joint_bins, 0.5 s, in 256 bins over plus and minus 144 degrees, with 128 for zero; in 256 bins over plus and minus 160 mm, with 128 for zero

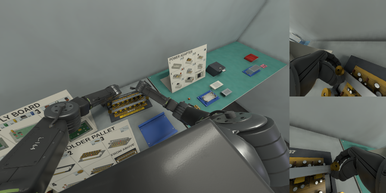R joints 27 19 -36 77 -5 -77 72, 576 -224 846, 0 0 -100, 77 -64 0, 20, tips 13 22 105, 20 56 106, 6 54 105, -9 36 47, -18 35 43. L joints 68 -1 -113 47 56 -81 131, 576 82 846, 0 0 -100, -39 -92 0, 28, tips 13 -19 104, 20 -60 105, 5 -59 105, -8 -33 55, -18 -32 50. Torso joints 840. Base. Camera 120 -29 1499, 52 -23 -83, -40 -92 0

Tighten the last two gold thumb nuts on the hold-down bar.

129 141 121 132 154 151 91 104 128 123 128 128 133 128 128 134 129 128 128 130 128 127 129 128 129 127 131 127 129 128 18 129 121 126 127 130 128 128 129 126 128 128 125 128 127 126 128 128 128 128
